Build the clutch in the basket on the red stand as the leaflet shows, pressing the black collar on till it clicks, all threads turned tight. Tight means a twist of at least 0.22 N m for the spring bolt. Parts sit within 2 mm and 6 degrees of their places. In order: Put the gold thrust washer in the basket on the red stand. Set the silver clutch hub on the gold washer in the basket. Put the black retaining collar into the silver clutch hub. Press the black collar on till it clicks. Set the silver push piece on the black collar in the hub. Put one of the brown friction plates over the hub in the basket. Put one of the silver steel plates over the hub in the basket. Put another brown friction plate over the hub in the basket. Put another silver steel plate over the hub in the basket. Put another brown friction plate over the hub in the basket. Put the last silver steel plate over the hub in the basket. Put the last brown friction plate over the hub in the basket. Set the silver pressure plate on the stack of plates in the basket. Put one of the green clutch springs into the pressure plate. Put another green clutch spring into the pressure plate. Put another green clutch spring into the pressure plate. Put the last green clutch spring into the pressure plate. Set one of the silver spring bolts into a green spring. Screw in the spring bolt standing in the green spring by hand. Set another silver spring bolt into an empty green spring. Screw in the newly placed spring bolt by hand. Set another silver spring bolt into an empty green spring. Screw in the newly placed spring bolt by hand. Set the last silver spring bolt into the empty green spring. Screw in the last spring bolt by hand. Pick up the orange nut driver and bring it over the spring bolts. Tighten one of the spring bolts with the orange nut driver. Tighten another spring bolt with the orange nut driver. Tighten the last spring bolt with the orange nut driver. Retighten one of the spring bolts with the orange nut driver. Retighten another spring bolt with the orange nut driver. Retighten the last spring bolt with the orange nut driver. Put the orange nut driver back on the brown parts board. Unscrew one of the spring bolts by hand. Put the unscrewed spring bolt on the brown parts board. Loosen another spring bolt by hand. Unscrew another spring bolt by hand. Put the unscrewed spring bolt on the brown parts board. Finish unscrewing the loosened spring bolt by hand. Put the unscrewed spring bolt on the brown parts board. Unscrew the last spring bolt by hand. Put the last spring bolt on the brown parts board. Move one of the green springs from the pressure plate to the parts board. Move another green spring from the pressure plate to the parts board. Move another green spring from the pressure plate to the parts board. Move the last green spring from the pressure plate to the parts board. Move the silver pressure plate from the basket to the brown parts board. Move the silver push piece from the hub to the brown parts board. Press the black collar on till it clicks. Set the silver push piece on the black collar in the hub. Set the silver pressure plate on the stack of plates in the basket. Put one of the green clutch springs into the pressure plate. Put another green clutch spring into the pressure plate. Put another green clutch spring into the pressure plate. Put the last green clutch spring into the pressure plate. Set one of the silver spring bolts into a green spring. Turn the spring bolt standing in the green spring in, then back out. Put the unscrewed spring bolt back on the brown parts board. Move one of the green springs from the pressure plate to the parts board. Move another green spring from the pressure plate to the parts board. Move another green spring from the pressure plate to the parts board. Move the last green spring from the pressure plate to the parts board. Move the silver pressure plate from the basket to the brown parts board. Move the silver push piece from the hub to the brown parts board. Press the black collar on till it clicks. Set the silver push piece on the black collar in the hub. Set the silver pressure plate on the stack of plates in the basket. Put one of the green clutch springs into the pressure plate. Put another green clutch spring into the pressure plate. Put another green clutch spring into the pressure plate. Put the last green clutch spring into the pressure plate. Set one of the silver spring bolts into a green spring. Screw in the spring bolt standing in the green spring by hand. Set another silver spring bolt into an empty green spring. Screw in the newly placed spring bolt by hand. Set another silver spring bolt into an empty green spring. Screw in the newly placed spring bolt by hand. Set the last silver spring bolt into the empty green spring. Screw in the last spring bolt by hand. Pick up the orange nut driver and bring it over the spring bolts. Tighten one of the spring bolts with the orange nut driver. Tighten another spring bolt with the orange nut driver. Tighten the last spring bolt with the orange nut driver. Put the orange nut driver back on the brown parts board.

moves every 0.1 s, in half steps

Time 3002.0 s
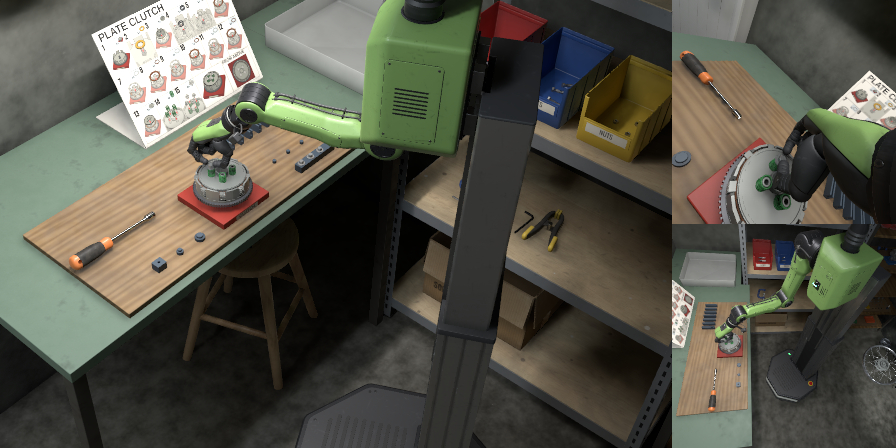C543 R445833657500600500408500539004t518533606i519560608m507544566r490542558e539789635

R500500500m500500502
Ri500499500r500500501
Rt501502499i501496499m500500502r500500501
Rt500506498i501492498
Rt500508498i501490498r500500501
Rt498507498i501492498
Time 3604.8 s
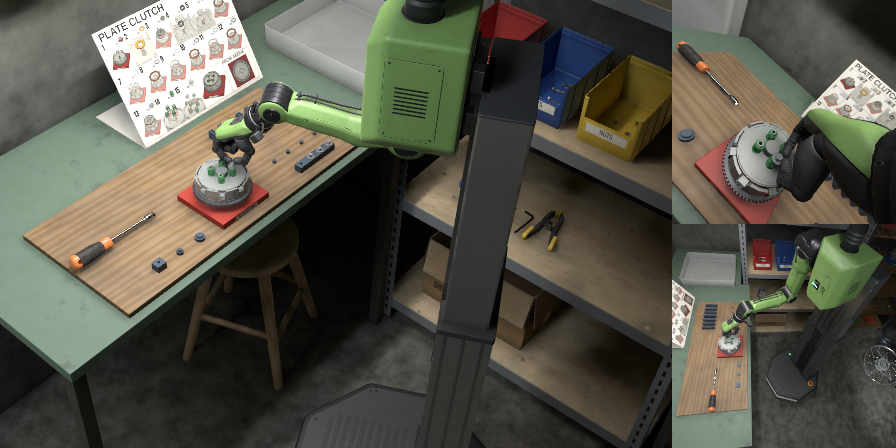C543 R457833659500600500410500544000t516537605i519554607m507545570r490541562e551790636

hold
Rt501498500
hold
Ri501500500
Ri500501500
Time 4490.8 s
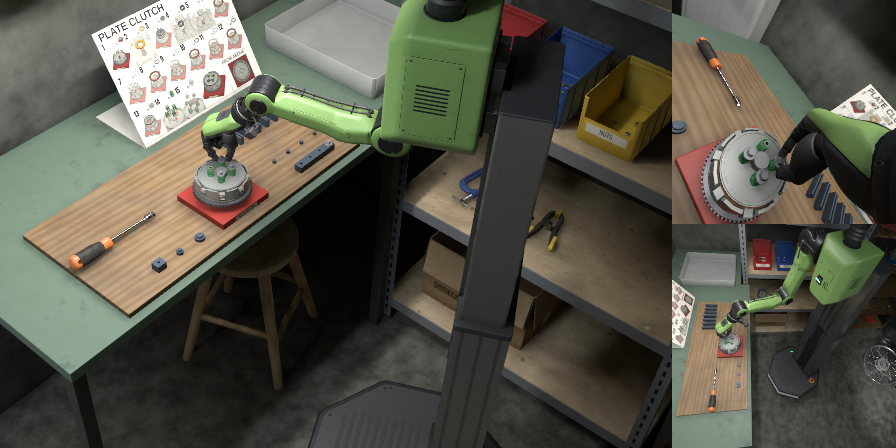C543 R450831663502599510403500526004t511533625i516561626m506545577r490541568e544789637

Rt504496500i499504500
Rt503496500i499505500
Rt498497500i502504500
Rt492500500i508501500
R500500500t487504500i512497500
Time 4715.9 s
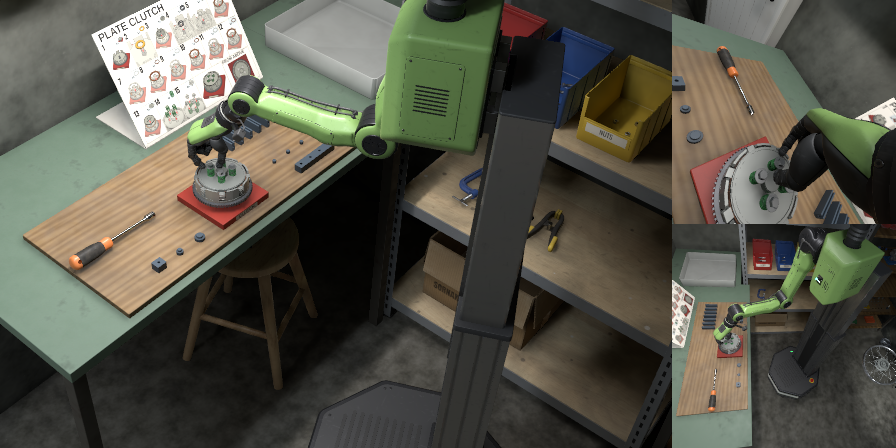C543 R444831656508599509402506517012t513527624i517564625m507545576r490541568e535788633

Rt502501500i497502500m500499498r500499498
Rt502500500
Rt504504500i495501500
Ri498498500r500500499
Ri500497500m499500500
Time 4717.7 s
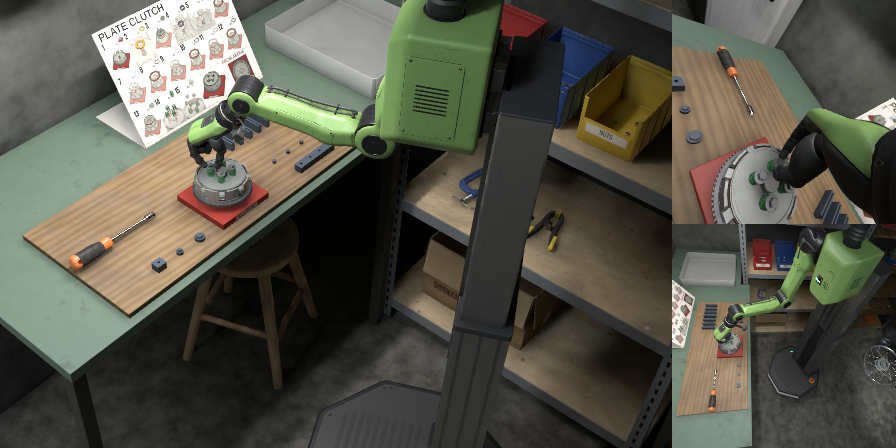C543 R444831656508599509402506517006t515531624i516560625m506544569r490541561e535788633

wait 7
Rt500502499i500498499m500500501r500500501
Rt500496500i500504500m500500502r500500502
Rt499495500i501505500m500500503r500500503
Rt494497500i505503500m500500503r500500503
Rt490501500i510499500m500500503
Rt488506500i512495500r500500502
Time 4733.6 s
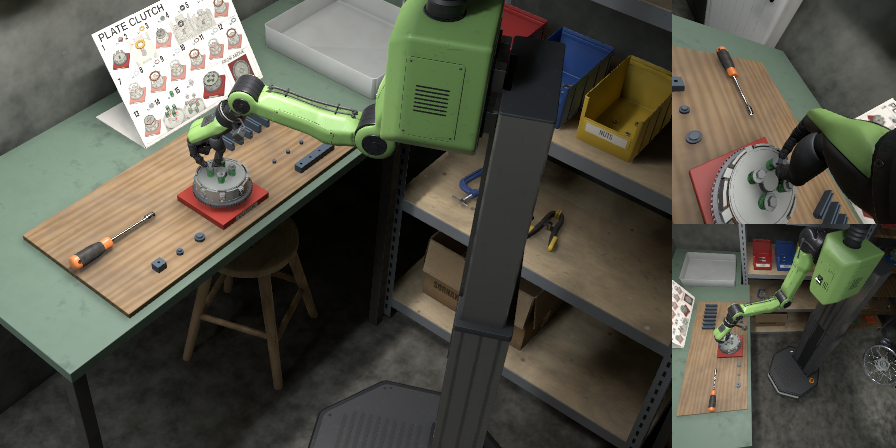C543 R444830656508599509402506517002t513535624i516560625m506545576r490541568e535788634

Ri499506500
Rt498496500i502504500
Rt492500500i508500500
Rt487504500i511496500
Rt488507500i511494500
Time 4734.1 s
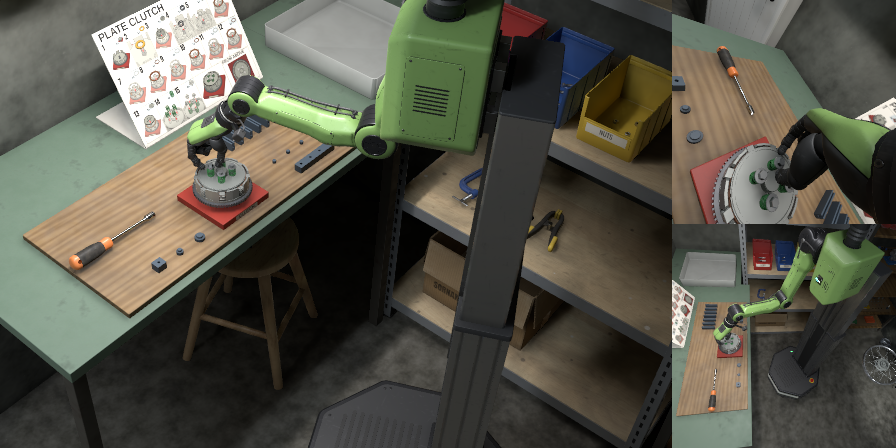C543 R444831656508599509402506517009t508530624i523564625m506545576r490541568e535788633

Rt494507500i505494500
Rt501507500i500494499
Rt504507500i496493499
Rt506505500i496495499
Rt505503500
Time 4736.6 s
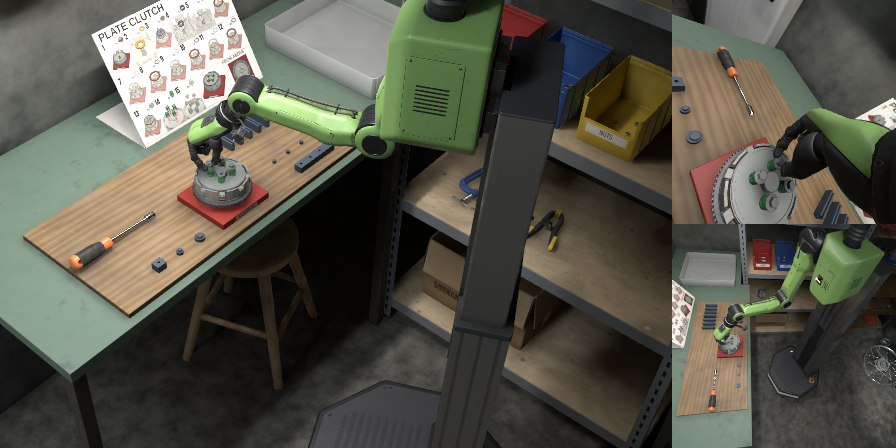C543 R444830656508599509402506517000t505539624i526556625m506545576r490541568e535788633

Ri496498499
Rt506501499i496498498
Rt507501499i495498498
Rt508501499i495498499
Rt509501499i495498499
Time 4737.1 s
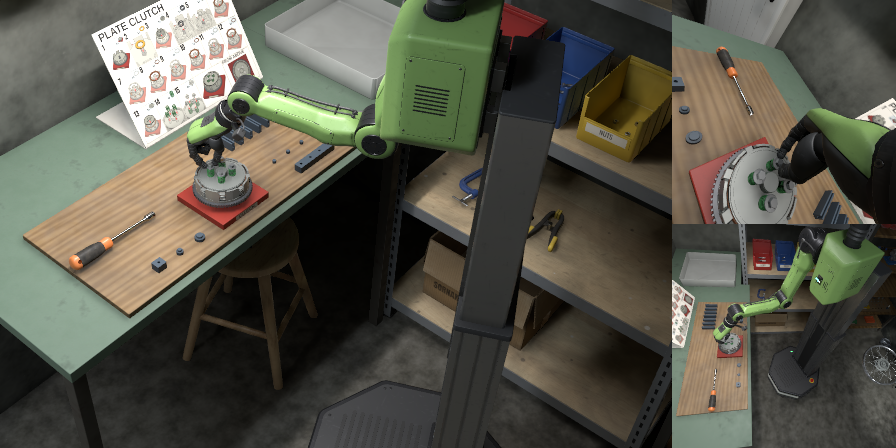C543 R444830656508599509402506517000t509537624i519558625m506545576r490541568e535788633

Rt509502499
hold
Rt505497501i499504501
Rt504494501i499507501
Rt502493500
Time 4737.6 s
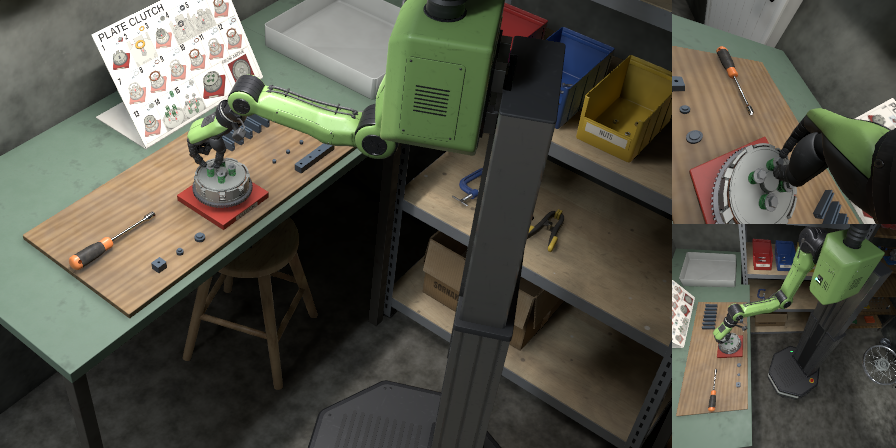C543 R444831656508599509402506517007t515532624i516563625m506545576r490541568e535788634

Rt497496500i503504500
Rt490501500i508499500
Rt487505500i512496499
Rt489507500i510494500
Rt495507500i504494500
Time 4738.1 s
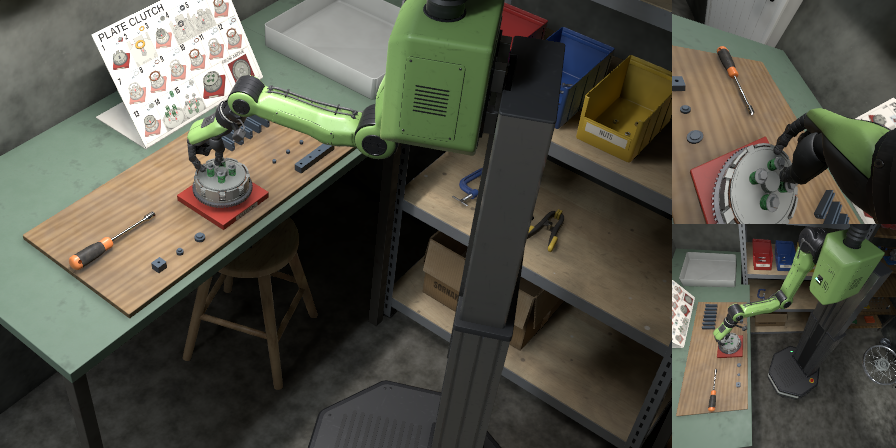C543 R444831656508599509402506517004t503534625i528560625m506545576r490541568e535788633

Rt501507499i498493499
Rt505507499i496493498
Rt506504500
Ri497497499
Rt505501500
Rt506501499i496498499
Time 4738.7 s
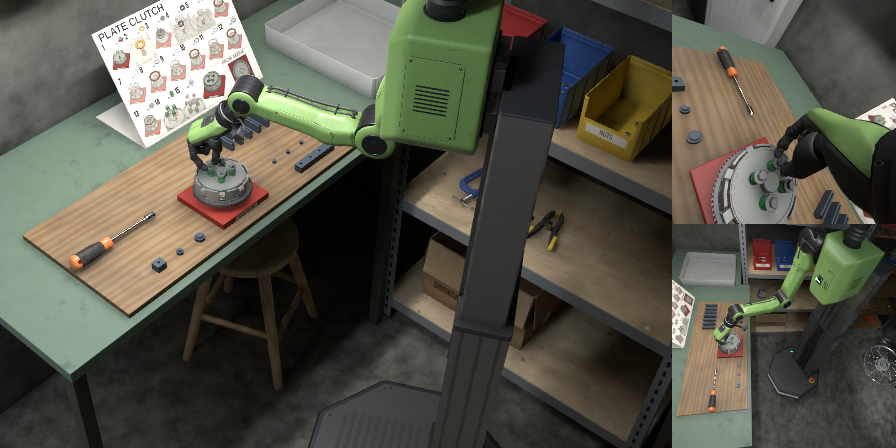C543 R444830656508599509402506517000t505539624i525557625m506545576r490541568e535788633

Rt507500499i496498499
Rt508501499i495499499
Rt508501499i495498499
Rt508502499i495498499
Rt508503499
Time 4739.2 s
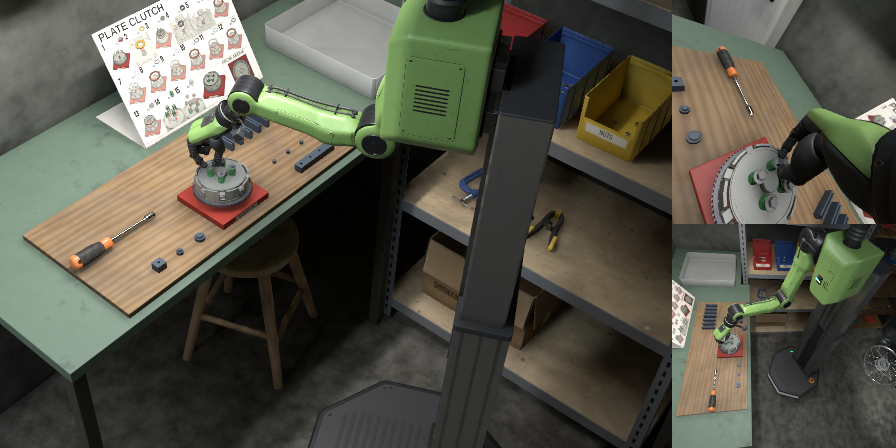C543 R444830656508599509402506517001t511536624i517559625m506545576r490541568e535788633

Rt505498501i498502501
Rt504495501i499505501
Rt503493501i499506500
Rt500495500i502504499
Rt493499500i507502500
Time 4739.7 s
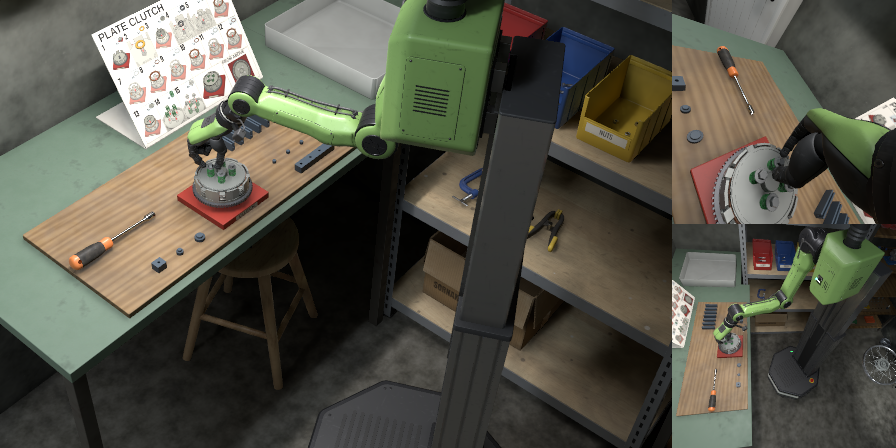C543 R444831656508599509402506517010t515530625i516564625m506545576r490541568e535788633

Rt488503500i511497500
Rt487507500i511494500
Rt493507500i506493500
Rt500507499i501494499
Rt503508499i496493499
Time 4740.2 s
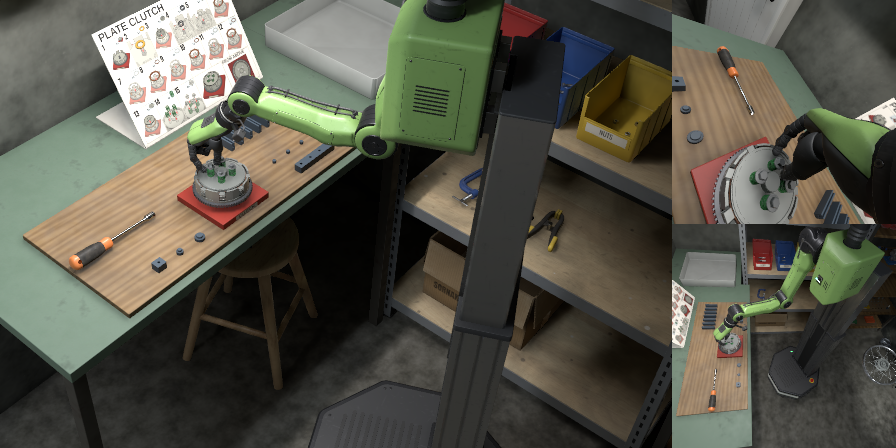C543 R444831656508599509402506517000t503536625i528558625m506545576r490541568e535788633

Rt505506499i496494499
Rt505503500i497497499
hold
Rt505501500i498498499
Rt505501500i497498499
Rt506500500i496498499
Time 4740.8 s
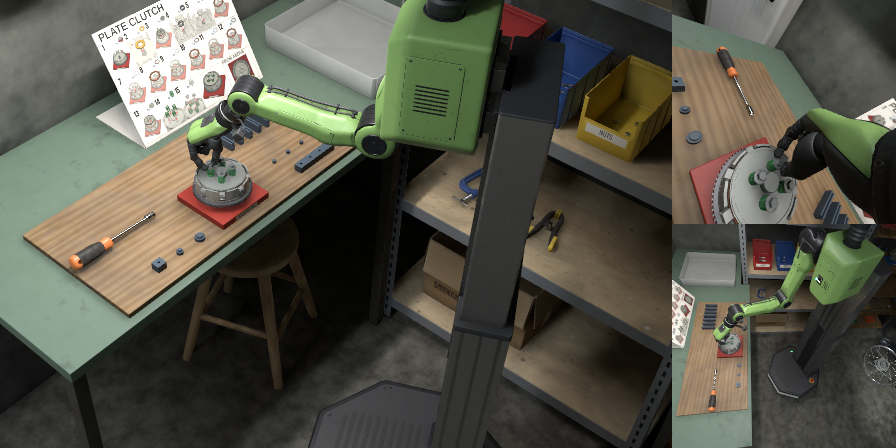C543 R444830656508599509402506517000t506539624i524557625m506545576r490541568e535788633

Rt506500500i496498499
Rt507501499i497498499
Ri498498499
Ri498498499
Rt502496500i500504500
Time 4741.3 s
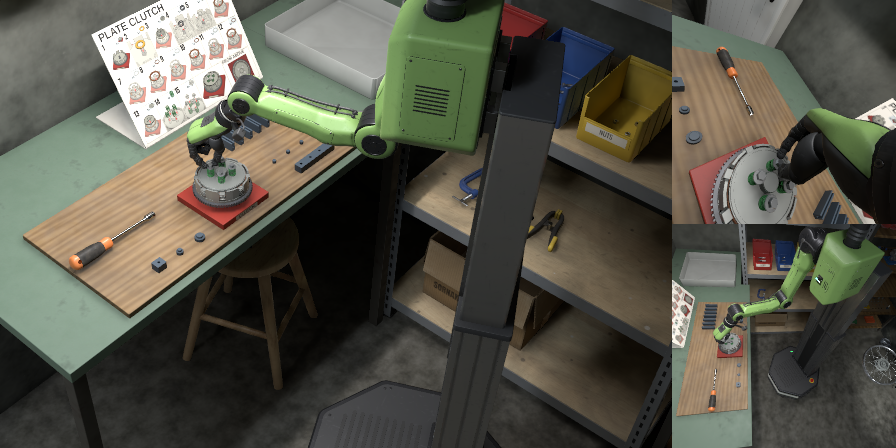C543 R444830656507599509402506517000t509537624i519558625m506545576r490541568e535788633

Rt500493500i501507500
Ri502506501
Rt496497501i504502501
Rt494502501i507498500
Rt492505500i507495499
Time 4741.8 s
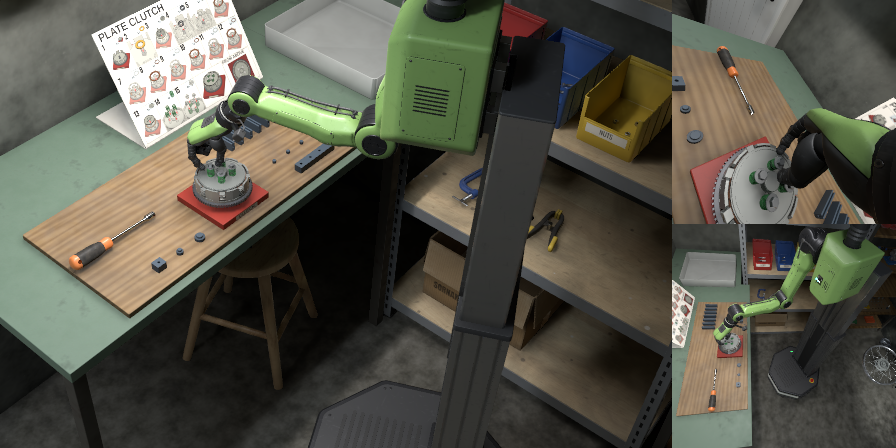C543 R444831656508599509402506517008t506531625i524563625m506545576r490541568e535788633

Rt495506500i505495500
Rt499506500i501495500
Rt502506499i497494499
Rt505506499i495493498
Rt505504500i496496499
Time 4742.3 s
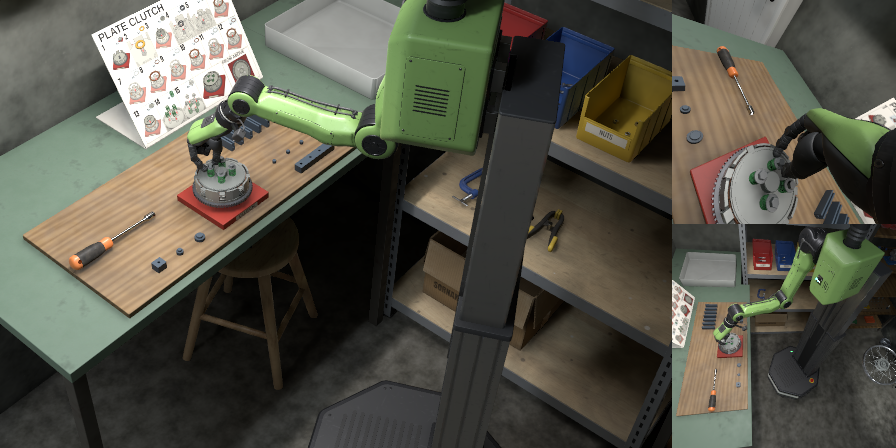C543 R444831656508599509402506517000t504539624i526556625m506545576r490541568e535788633

hold
Rt504502500
hold
Rt505501500
Ri498498499
hold
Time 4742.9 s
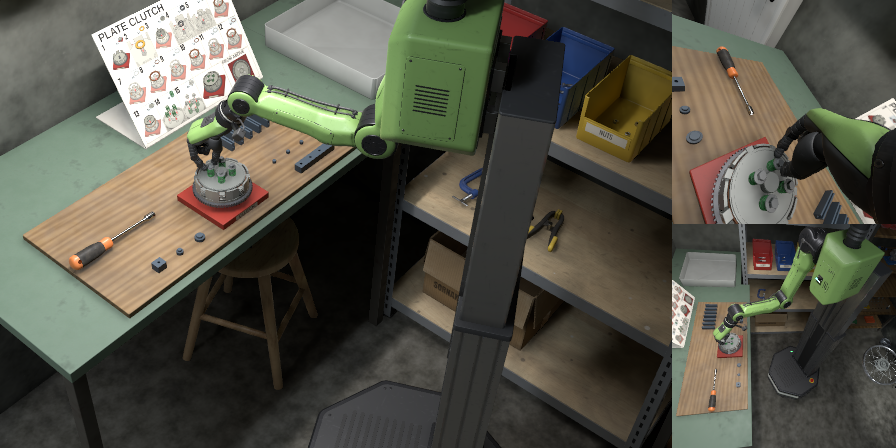C543 R444831656508599509402506517000t505539624i524557625m506545576r490541568e535788633

Rt505501500
Ri498497499
Rt501497500i500501500
Rt498495500i502504500
Rt498495500i504504500
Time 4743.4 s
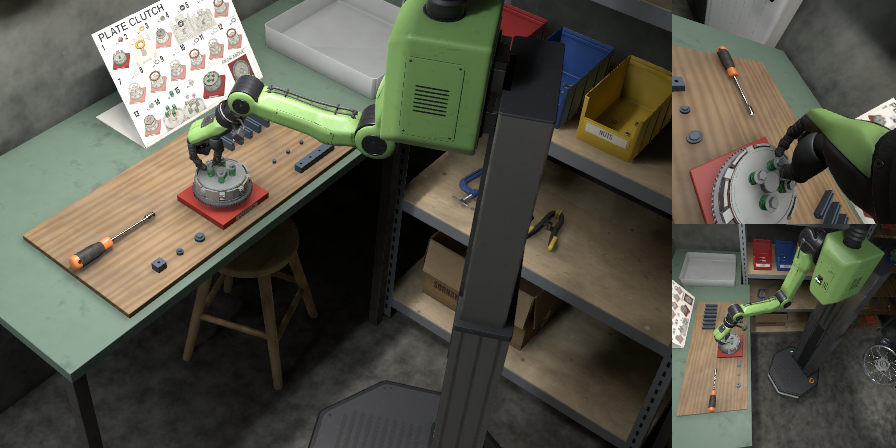C543 R444831656508599509402506517002t505535624i524560625m506545576r490541568e535788633

Rt497497500i503502500
Rt497500500i503500500
Rt497502500i503498500
Rt497502500
Rt499503500i500497500
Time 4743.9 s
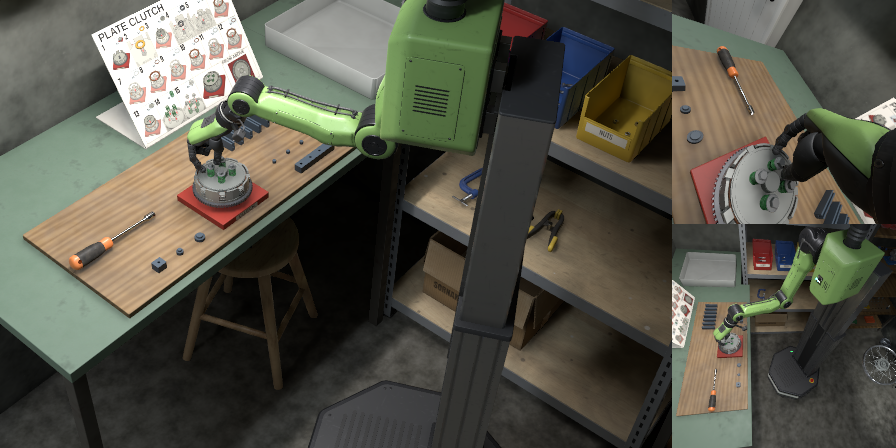C543 R444831656508599509402506517001t502536624i529560625m506545576r490541568e535788633

Rt502504500i498495499
Rt505506500i496493499
Rt506504500i496495499
hold
hold
Ri498497499
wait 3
Rt504502500
hold
Rt501499500i500501500
Rt499497500i502502500
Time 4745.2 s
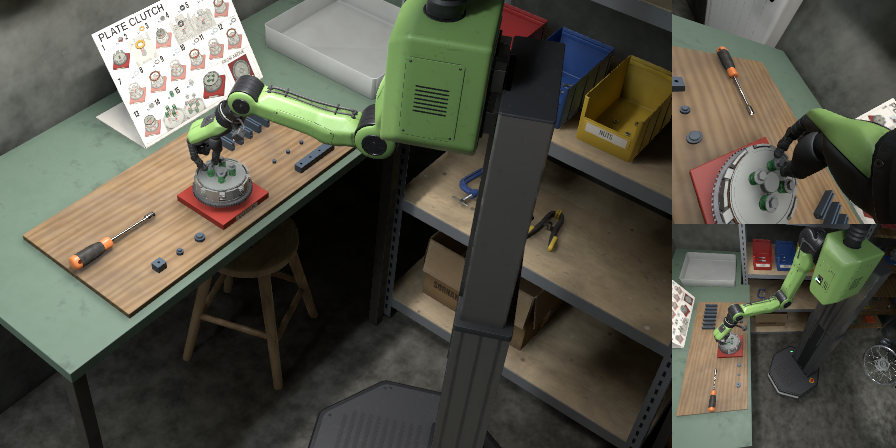C543 R444831656508599509402506517000t505539624i525557625m506545576r490541568e535788633

Rt497495500i503504500
Rt497496500
Ri502501500
Rt498500500i502499500
hold
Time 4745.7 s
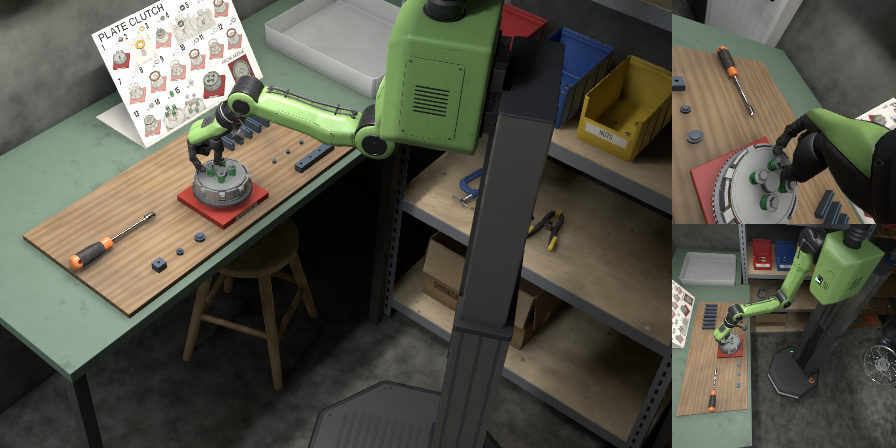C543 R444831656508599509402506517002t503535624i528560625m506545576r490541568e535788633

Rt498502500i500498500
Rt501503500i498496499
Rt503505500i496494499
Rt505506499i495494498
Rt505503499i497496499
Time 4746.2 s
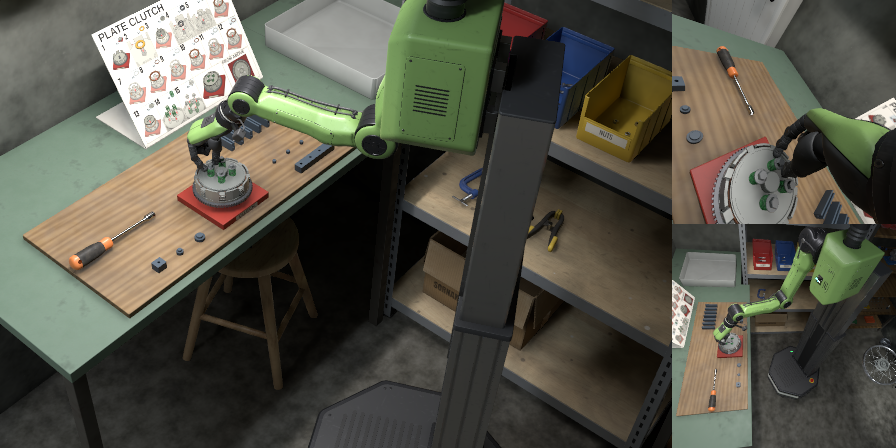C543 R444831656508599509402506517000t504539625i526556625m506545576r490541568e535788633

Ri498497499
Rt504502500
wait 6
Rt502502500i499497499
Rt499498500i501501500
Rt497496500i504503500
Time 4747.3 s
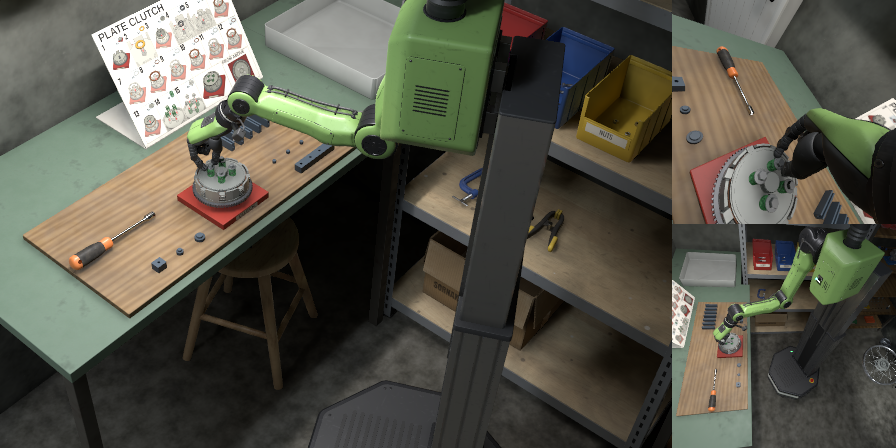C543 R444831656508599509402506517000t504539624i526557625m506545576r490541568e535788633

Rt498495500i503504500
Rt502494500i499505500
Rt507493500i493506500
Rt510494500i489505500
Rt499500500i501500500
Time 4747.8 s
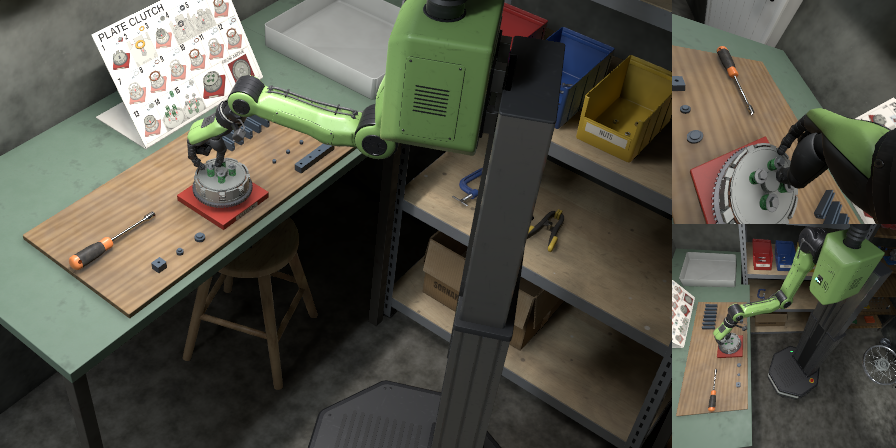C543 R444831656508599509402506517009t511530624i519565625m506545576r490541568e535788633

Rt501500500i499500500
Rt505498500i496501500m500499498r500499498
hold
Rt505506500i495499500
Rt501505500i498498500
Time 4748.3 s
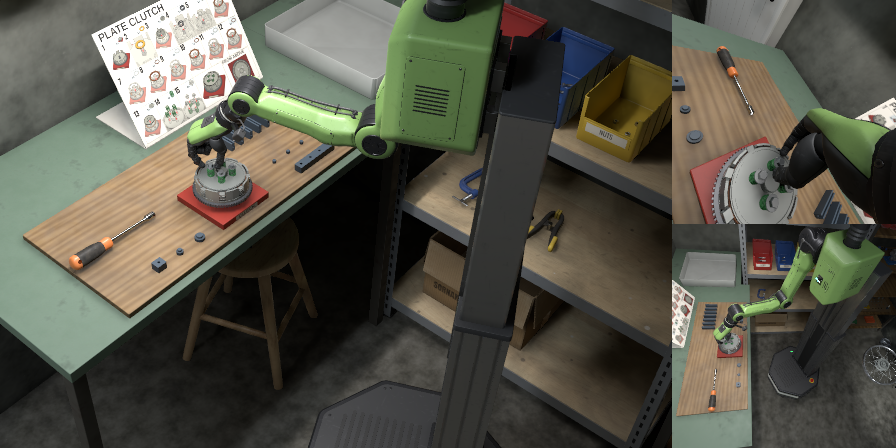C543 R444831656508599509402506517008t515531625i516565625m506544574r490540566e535788633

Rt500505500i499497500
Rt500499499i500496500
Ri500496500
Ri500496500
Rt501501500i500499500
Rt501505499i501497499m500500498r500500498
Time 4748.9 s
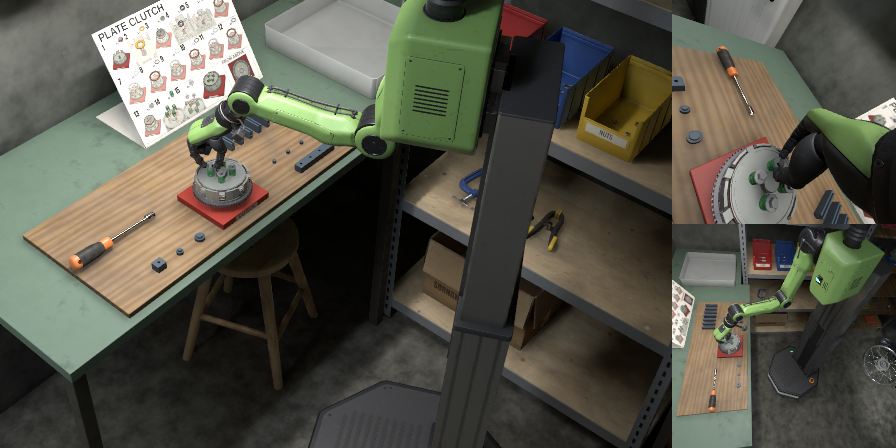C543 R444831656508599509402506517006t515530624i515560626m506544574r490540566e535788633

Rt501506499m500500497r500500497
Rm500500497r500500497
Ri500497499m500500497r500500497
Rm500500497r500501498
hold
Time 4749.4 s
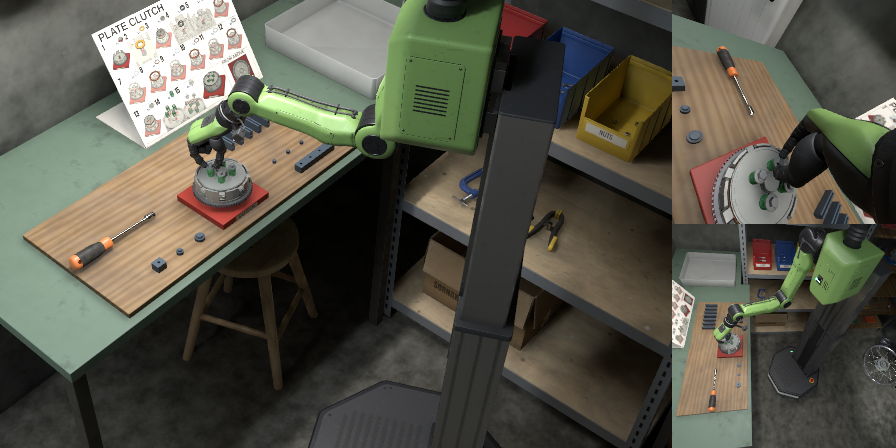C543 R444831656508599509402506517004t515533624i516560625m506544569r490541561e535788633

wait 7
Rt500503499m500500501r500500501
Rt500497500i500503500m500500502r500500502
Rt500495500i501505500m500500503r500500503
Rt496496500i504504500m500500503r500500503
Rt491500500i509500500m500500503
Rt488505500i511496500r500500502
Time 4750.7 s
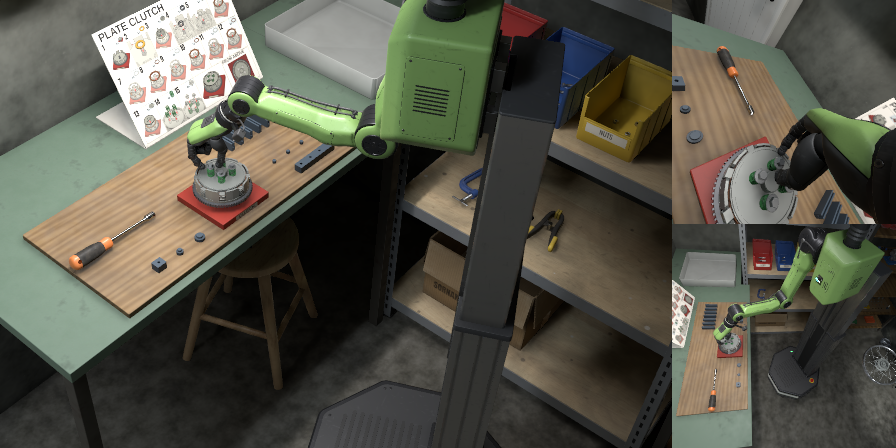C543 R444831656508599509402506517010t509529624i522563625m507544573r490541565e535788633

Rt489506500i509494500m500501502
Rt496507500i503494500r500500502
Rt501507499i498493499
Rt505507499i496493499m500500501
Ri496495499
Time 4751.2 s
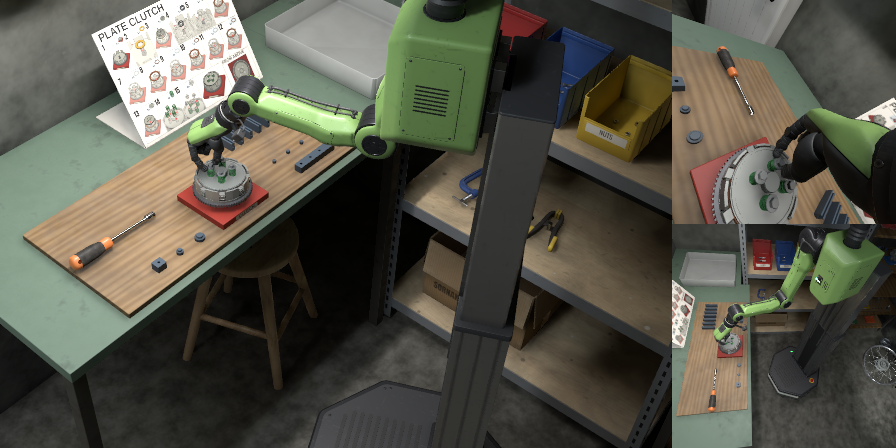C543 R444831656508599509402506517000t505538624i526555625m507545575r490541567e535788633

Rt504502500
Rt504502500i498497499m500500501r500500501
Rt505501500i498497499
Ri497497499
Rt506501500
Ri497498498
Rt506501499
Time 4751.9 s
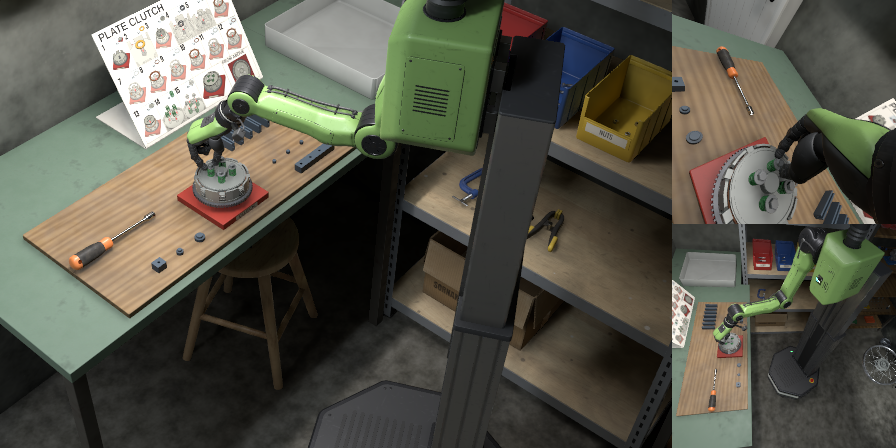C543 R444831656508599509402506517000t507537624i522557626m507545576r490541568e535788633

Ri498497498
Rt502497500i499501500
Rt500495500i501504500
Rt499494501i502505500
Rt498496501i503503500
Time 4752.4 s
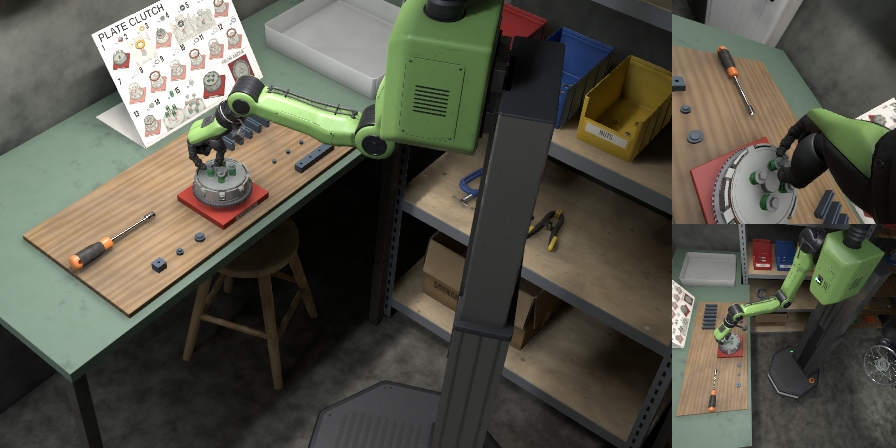C543 R444831656508599509402506517006t508532624i522561625m507545576r490541568e535788633

Rt496500500i504500500
Rt494503500i505497500
Rt494505500i505496500
Rt497505500i502495500
Rt501506499i499495499
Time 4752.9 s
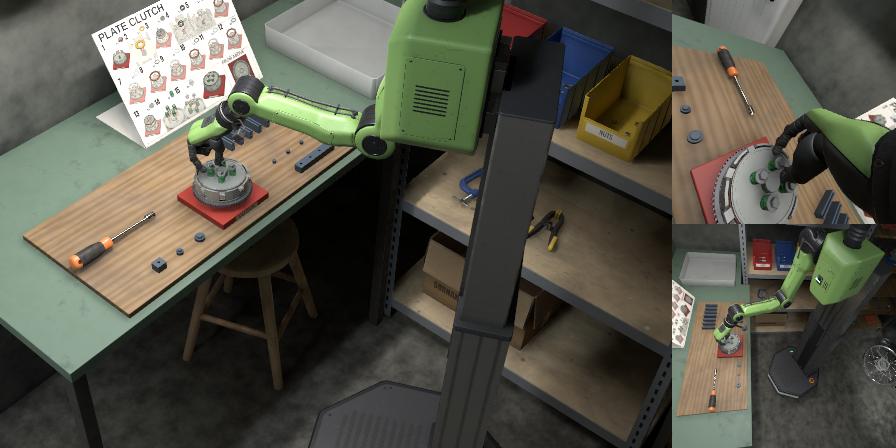C543 R444831656508599509402506517002t503534625i529559625m507545576r490541568e535788633

Rt504506499i496494499
Rt506506499i496494499
Rt505503500i497496499
Rt504502500
Ri498497499
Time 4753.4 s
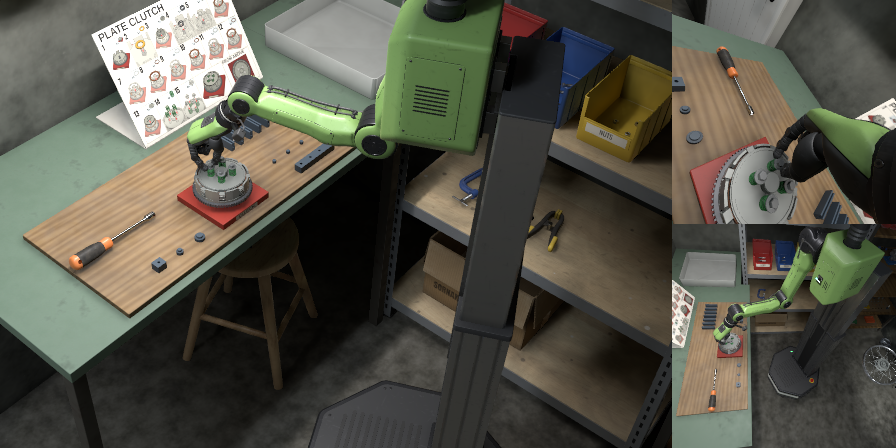C543 R444831656508599509402506517000t505538624i525556625m507545576r490541568e535788633

hold
Ri498497499
Rt505501500i498497499
Ri498497499
Ri498497499
hold
Rt499497500i501502500
Rt497495500i503504500
hold
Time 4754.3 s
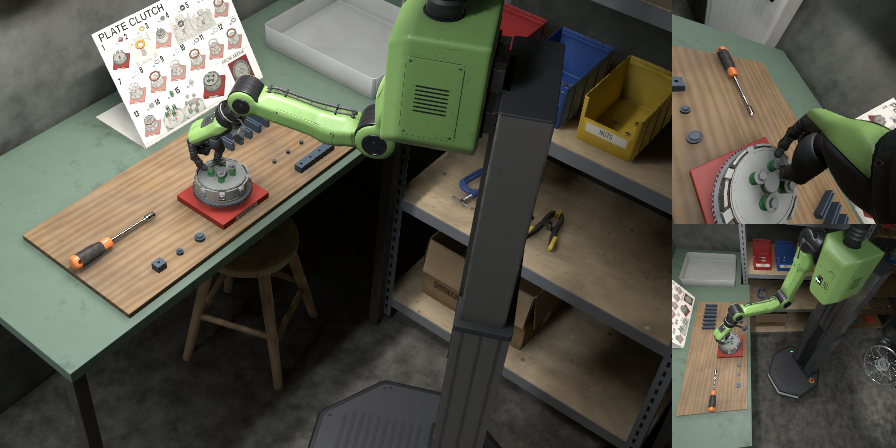C543 R444831656508599509402506517001t505535624i525559625m507545576r490541568e535788633

Rt497498500i503501500
Rt498500500i503499500
Rt497502500i503498500
Rt498503500i501497499
Rt500504500i499496499
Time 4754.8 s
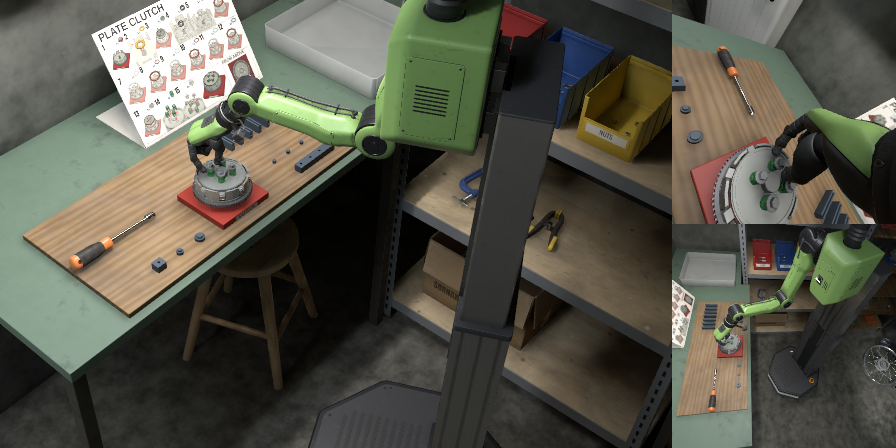C543 R444831656508599509402506517001t502535624i529558625m507545576r490541568e535788633

Rt504505500i497495499
Rt506506499i496494499
Rt505503500i496496500
Rt504502500i497497499
hold
hold
